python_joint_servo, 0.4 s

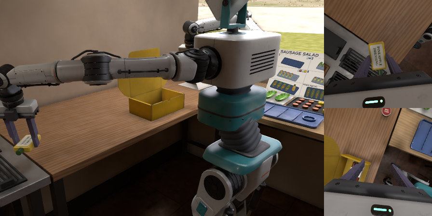R joints 117 36 -106 113 -77 92 147, 408 -182 185, 6 -20 -98, -96 -28 0, 99. L joints 104 73 -119 42 -65 80 -77, 430 679 87, 14 -13 -98, -67 -74 0, 55. Torso joints 385. Base. Camera -531 924 550, 68 -64 -36, -68 -73 0
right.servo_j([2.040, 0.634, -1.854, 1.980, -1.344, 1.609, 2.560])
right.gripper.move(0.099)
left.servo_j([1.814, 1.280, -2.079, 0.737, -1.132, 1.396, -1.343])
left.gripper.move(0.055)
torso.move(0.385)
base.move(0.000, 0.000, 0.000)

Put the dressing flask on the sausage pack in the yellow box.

right.servo_j([2.031, 0.698, -1.856, 1.997, -1.375, 1.605, 2.415])
right.gripper.move(0.086)
left.servo_j([1.931, 1.336, -2.070, 0.905, -1.234, 1.444, -1.250])
left.gripper.move(0.046)
